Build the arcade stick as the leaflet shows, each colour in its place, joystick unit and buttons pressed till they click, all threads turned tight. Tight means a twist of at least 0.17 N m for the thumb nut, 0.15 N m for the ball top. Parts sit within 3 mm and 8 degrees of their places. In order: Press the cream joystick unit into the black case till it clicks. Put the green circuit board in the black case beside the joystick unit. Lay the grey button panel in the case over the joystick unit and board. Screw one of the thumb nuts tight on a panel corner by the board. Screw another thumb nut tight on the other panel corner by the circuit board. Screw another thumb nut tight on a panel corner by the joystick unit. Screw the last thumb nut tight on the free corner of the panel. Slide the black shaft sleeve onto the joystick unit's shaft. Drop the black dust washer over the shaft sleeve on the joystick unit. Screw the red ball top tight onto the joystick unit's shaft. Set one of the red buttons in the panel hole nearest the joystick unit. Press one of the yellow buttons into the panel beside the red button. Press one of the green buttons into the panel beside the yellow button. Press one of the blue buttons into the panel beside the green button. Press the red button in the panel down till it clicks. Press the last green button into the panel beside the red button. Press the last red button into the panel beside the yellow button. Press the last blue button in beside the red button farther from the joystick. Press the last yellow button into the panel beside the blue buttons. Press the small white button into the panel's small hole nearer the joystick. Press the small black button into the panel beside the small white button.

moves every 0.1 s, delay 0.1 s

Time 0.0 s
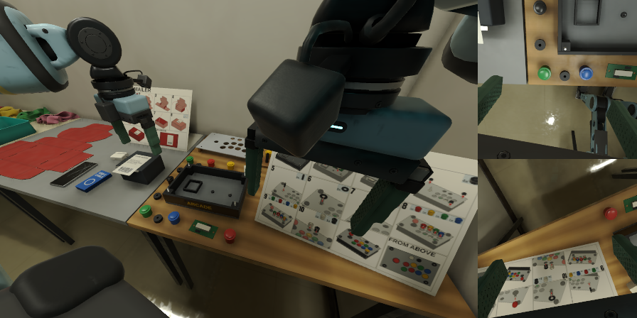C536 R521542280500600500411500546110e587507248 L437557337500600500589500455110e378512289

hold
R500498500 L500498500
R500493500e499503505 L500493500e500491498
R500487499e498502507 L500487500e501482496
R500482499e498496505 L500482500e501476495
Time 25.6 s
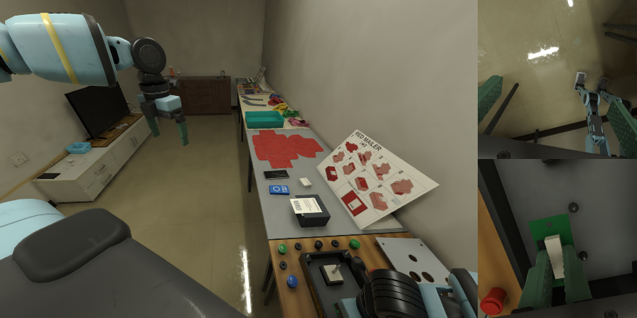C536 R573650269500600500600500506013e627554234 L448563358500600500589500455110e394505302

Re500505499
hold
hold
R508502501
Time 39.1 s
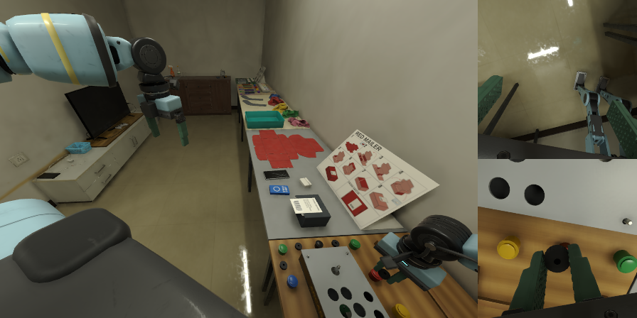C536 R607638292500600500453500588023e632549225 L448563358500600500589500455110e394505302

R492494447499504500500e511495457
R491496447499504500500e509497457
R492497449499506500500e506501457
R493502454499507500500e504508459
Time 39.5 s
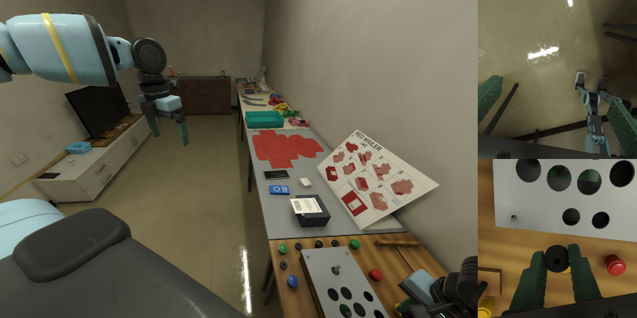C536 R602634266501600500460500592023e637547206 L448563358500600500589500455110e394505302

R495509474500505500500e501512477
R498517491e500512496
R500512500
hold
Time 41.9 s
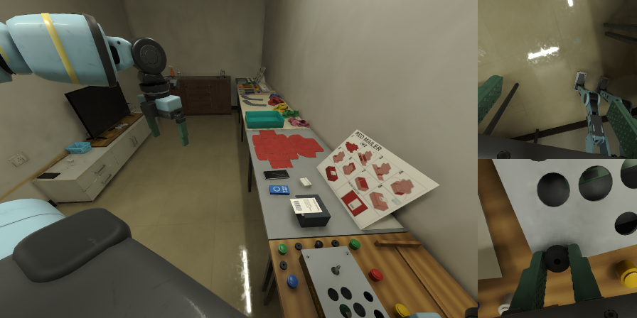C536 R600648254501600499501501600023e638557198 L448563358500600500589500455110e394505302

R500502501501553500500
R500502501500553500500
R500502501500553500500
R500502501501553500500e500503498
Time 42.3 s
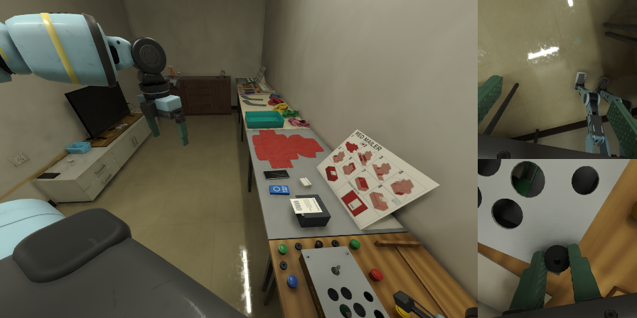C536 R600647254501600499579500562023e637558197 L448563358500600500589500455110e394505302

R500502501501554500500
R500502501500553500500
R500502501500553500500
R500502501501553500500e499503498
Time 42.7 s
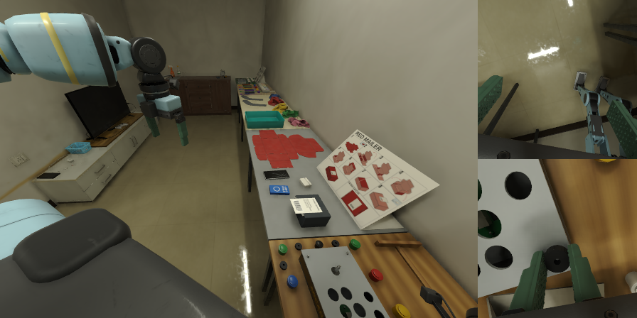C536 R600647254501600499599499485023e637560196 L448562358500600500589500455110e394505302

R500502501501553500500
R500502501500553500500
R500502501500553500500
R500502501500553500500e500503499
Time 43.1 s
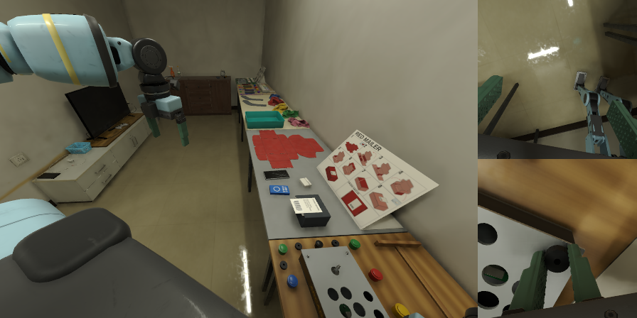C536 R600648254501600499557499418023e637562195 L448563358500600500589500455110e394505302

R500502501500553500500
R500502501500554500500
R500502501500554500500
R500502501500549500500e500502499
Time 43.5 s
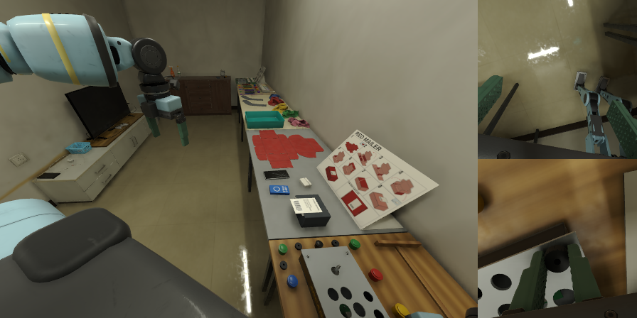C536 R600648254501600499480500402023e637564194 L448563358500600500589500455110e394505302

R500502501500530500500
R500502501500507500510
R500501501500478500500
R500500500500455500500
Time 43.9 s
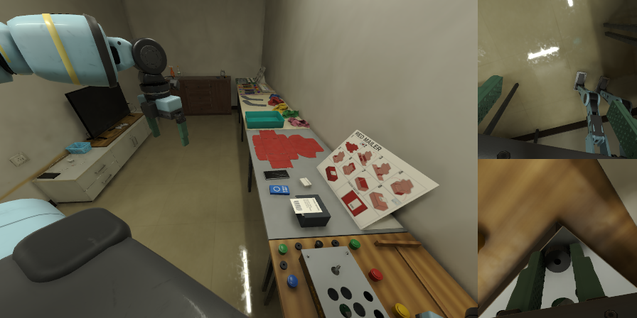C536 R600648254501600499451500413033e637565194 L448563358500600500589500455110e394505302

R500499500500446500500e501495502
R500500500500445500500
R500500501500445500500
R500500500500445500500e501494503
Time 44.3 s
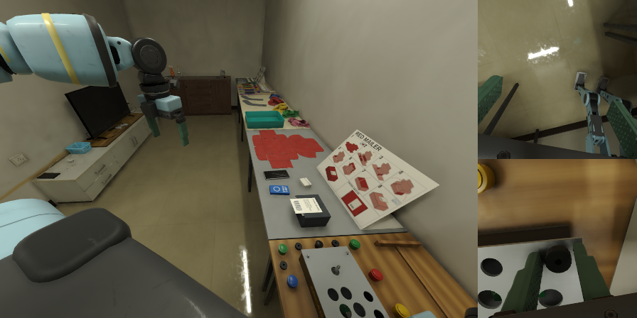C536 R600648254501600500519499402033e637564194 L448563358500600500589500455110e394505302

R500500500500445500500
R500500500500444500500
R500500499500444500500
R500499500500445500500e501494503
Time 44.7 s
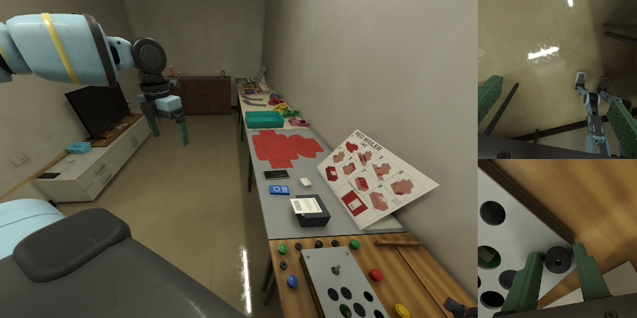C536 R600648254501600500591499459033e637562195 L448563358500600500589500455110e394505302

R500500500500445500500
R500500500500445500500
R500500500500445500500e501494503
R500500500500445500500
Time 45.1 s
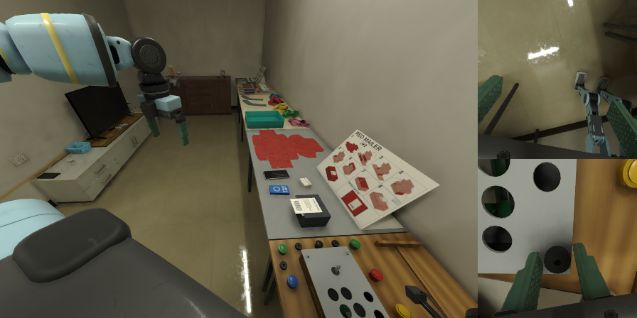C536 R600648254501600500592499540033e637560196 L448563358500600500589500455110e394505302

R500500500500444500500
R500500500500444500500e500494503
R500500500500445500500
R500500500500445500500
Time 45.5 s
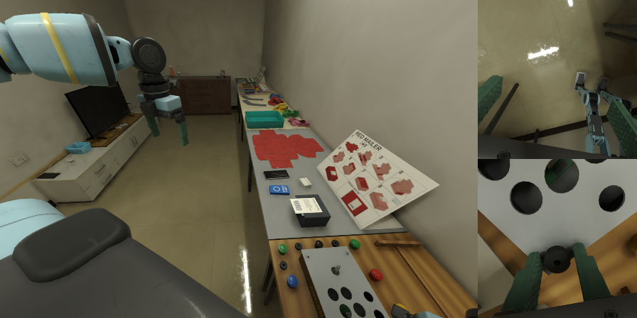C536 R600648254501600500530500595033e637557198 L448563358500600500589500455110e394505302

R500501500500445500500e500495505
R501500500500449500500
R501499500500468500500
R500500500500492500486
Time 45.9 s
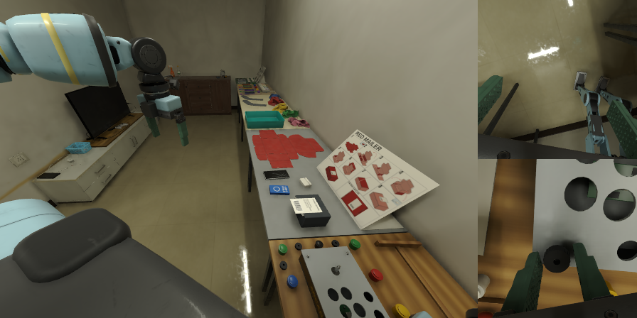C536 R600648254500600500456500590033e638555199 L448563358500600500589500455110e394505302

R500500500500522500500
R500500500500545500500
R500500500500554500500e499505499
R500500501500555500500
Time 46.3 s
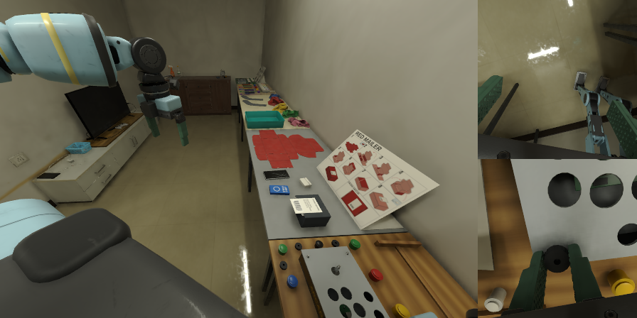C536 R600648254500600500495500600024e637556198 L448563358500600500589500455110e394505302

R500500501500555500494
R500500501500556500500e500504498
R500500501500556500500
R500500501500555500500
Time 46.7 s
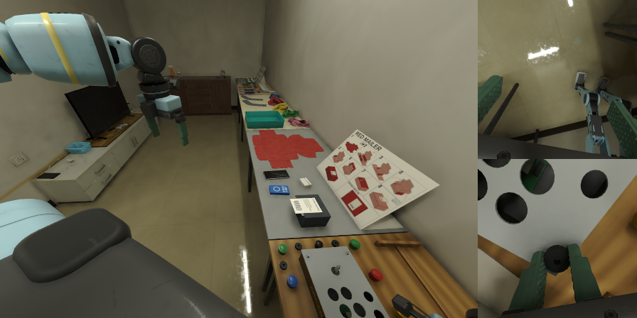C536 R600648254501600500564500577024e637558197 L448563358500600500589500455110e394505302

R500500501500555500500e500503498
R500500501500555500500
R500500501500555501500
R500500501500556501500
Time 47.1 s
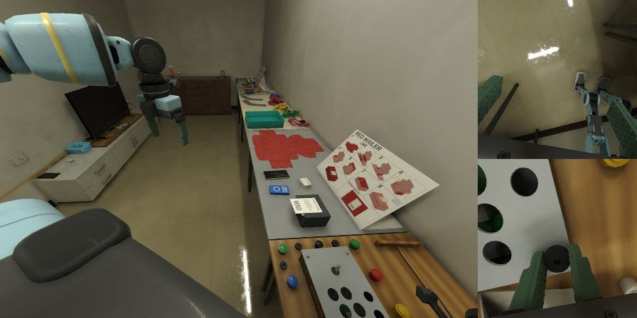C536 R600648254501600499600499494024e637560196 L448563358500600500589500455110e394505302

R500500501500556500500e500503498
R500500501500555500500
R500500501500555500500
R500500501500555500500e500502498
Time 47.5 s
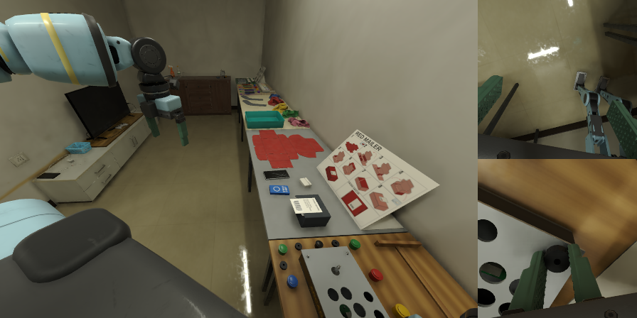C536 R600648254500600499569499428024e637562195 L448563358500600500589500455110e394505302

R500500501500555500500
R500500501500556500500
R500500501500556500500
R500500501500551500500e500502499
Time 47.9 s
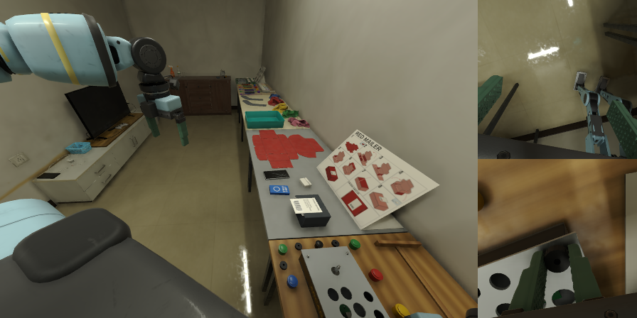C536 R600648254500600499492499400024e637564194 L448563358500600500589500455110e394505302

R500500501500532500500
hold
hold
hold
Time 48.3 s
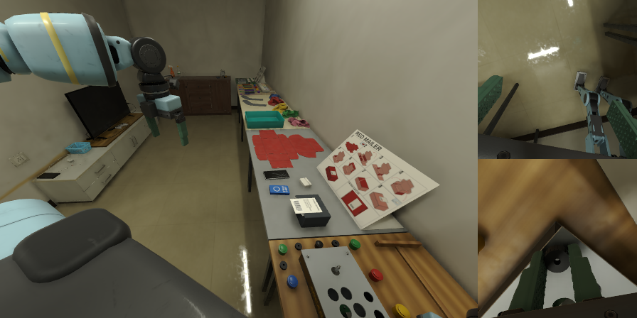C536 R600648254500600500445500416024e637565193 L448562358500600500589500455110e394505302

R500500501500476500510
R500500501500453500509
R500500500500445500500
R500500499500444500500e501494503
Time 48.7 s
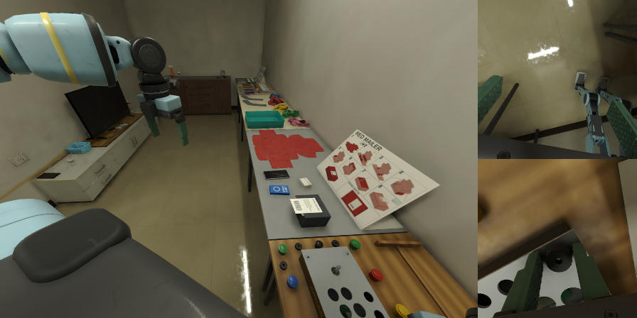C536 R600648254500600500487500401033e637564193 L448563358500600500589500455110e394505302

R500500499500444500500
R500500500500445500500
R500500500500445500500e500495503
R500500500500445500500
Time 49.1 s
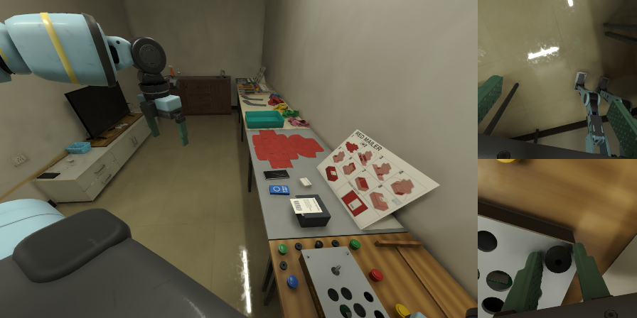C536 R600648254500600499566499425033e637563194 L448563358500600500589500455110e394505302

R500500500500445500500
R500501499500445500500e501495503
R500500500501445500500
R500499500500445500500
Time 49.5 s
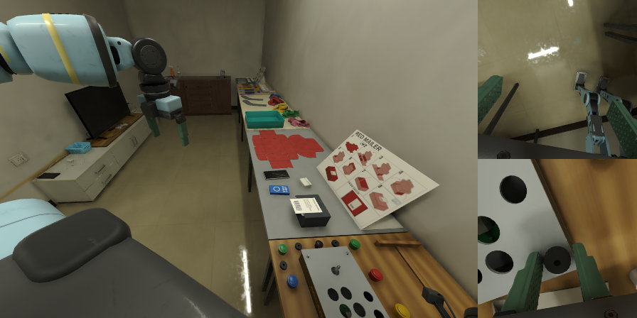C536 R600648254501600500600499499033e637561196 L448563358500600500589501455110e394505302

R500499500500444500500
R500500500500444500500e501494504
R500501500500445500500
R500500500500445500500
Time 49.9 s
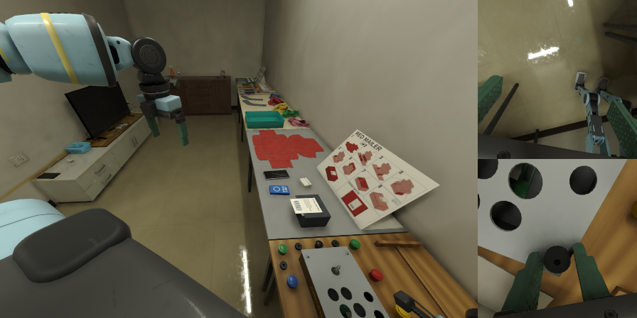C536 R600648254500600500574500567033e637558197 L448563358500600500589500455110e394505302

R500499500500445500500e500493504
R500500500500445500500
R501500500500445500500
R501501500500449500500
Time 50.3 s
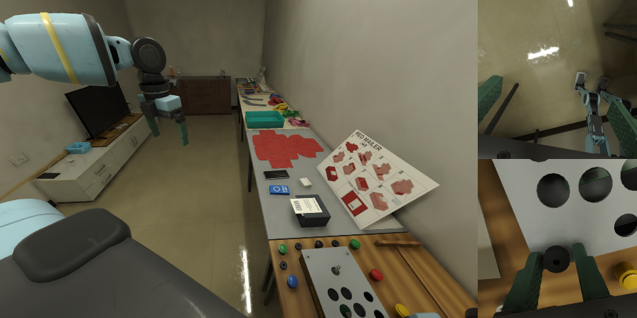C536 R600648254500600500489500599033e638556199 L448563358500600500589500455110e394505302

R500500501500468500500e500495504
R500500500500493500487
R500500500500522500500
R500500500500544500500
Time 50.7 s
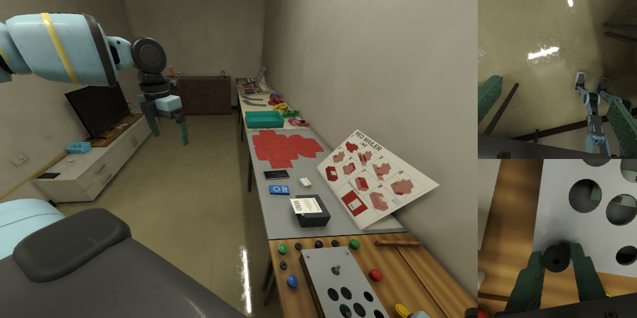C536 R600648254500600500458500591024e638555200 L448563358500600500589500455110e394505302

R500500501500554500500e500505498
R500500501500556500500
R499500502500555500495
R499500502500555500500e500504498
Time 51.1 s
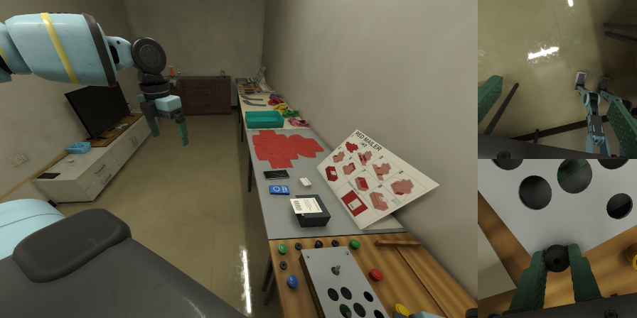C536 R600648254501600499536500593023e637557198 L448563358500600500589500455110e394505302

R499500502501556500500
R500500502501556500500
R500500502501556500500e499504499
R500500503501555500500
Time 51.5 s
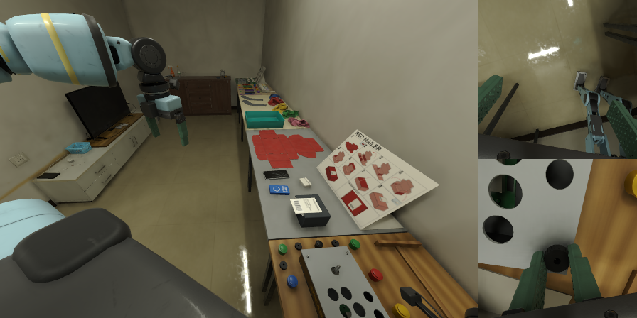C536 R600648254501600499594500535023e637560197 L448563358500600500589500455110e394505302

R500500503501555500500
R500500503501556500500
R500500503500556500500e500503499
R501500503500556500500
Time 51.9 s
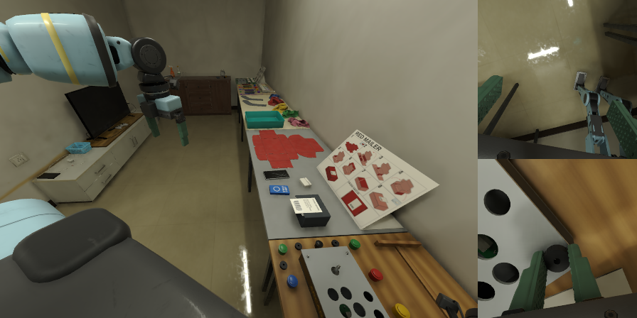C536 R600648254500600499588500453023e637562195 L448563358500600500589500455110e394505302

R501500503500555499500
R501500502501555499500e499503499
R501500502501556499500
R501500502500556500500
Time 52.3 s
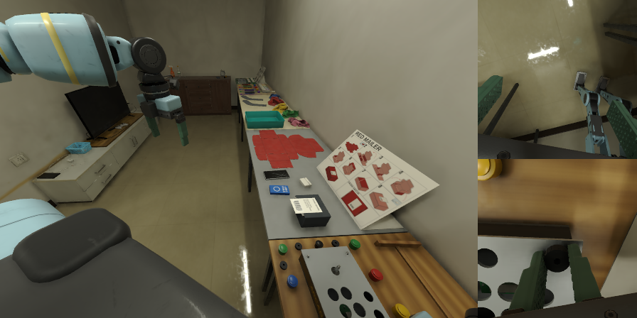C536 R600648254500600499534499406023e637563195 L448563358500600500589500455110e394505302

R501500502500556500500
R501500502500552500500e500503499
R501500502500532500500
R501500501500511500500
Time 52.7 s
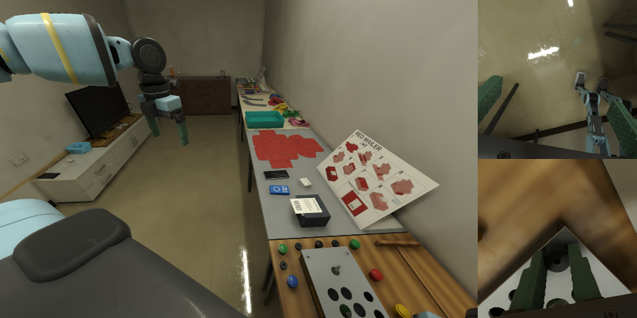C536 R600648254500600499449500414023e637565193 L448563358500600500589500455110e394505302

hold
hold
R501500501500477500510
R501500501500453500500
